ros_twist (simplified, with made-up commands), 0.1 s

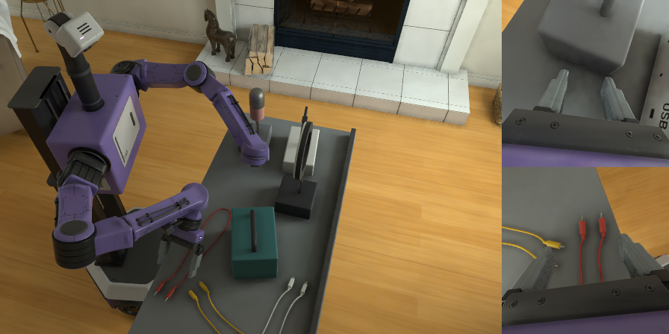R 354 -400 66, -24 -63 -74, -94 35 0, 94. L 548 78 33, -4 64 -77, 100 7 0, 50. Base. Camera 638 -940 1140, -7 65 -75, 100 8 -2

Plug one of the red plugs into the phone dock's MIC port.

right_twist: {linear: {x: 0.000, y: 0.000, z: 0.000}, angular: {x: 0.00, y: 0.00, z: 0.00}}
right_gripper: {position: 0.094}
left_twist: {linear: {x: -0.010, y: 0.036, z: 0.003}, angular: {x: 0.00, y: 0.00, z: 0.00}}
left_gripper: {position: 0.050}
cmd_vel: {linear: {x: 0.000, y: 0.000}, angular: {z: 0.00}}
